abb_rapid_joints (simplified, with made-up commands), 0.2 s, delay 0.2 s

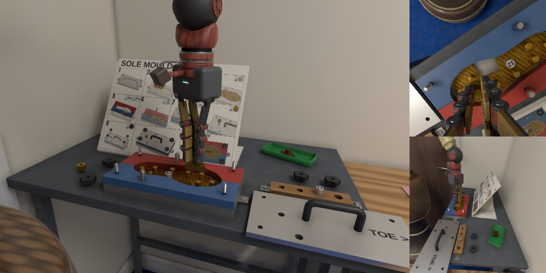R joints 17 6 39 102 -1 32 18, 486 -138 102, 1 -1 -100, 56 83 0, 9. Torso joints 246. Camera 17 -252 320, 92 19 -35, 21 -98 3
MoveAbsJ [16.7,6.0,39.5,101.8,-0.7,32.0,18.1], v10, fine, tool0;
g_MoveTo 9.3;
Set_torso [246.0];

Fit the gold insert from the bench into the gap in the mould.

MoveAbsJ [14.1,6.5,41.5,103.2,0.0,28.2,39.5], v80, fine, tool0;
g_MoveTo 0.0;
